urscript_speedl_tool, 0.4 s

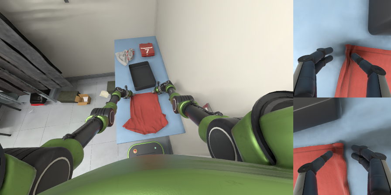R 108 973 570, -5 95 30, 99 2 11, 45, tips 0 -32 145, 12 31 146, -12 30 146. L -177 973 526, -5 95 31, 98 -1 19, 45, tips 0 32 146, 12 -31 147, -12 -30 146. Base. Head -8 62. Camera 1823, 0 88 47, 100 0 0

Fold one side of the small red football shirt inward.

speedl(in_tool([-0.002, -0.002, -0.003, 0.00, 0.00, 0.00]), a=5) # right
rq_move(163) # right
set_thumb([0.000, 0.000, 0.000]) # right
set_index([0.000, 0.000, 0.000]) # right
set_middle([0.000, 0.000, 0.000]) # right
speedl(in_tool([0.000, 0.000, -0.003, 0.00, 0.00, 0.00]), a=5) # left
rq_move(164) # left
set_thumb([0.000, 0.000, 0.000]) # left
set_index([0.000, 0.000, 0.000]) # left
set_middle([0.000, 0.000, 0.000]) # left
set_base([0.000, 0.000, 0.000])
set_head([0.00, 0.00])
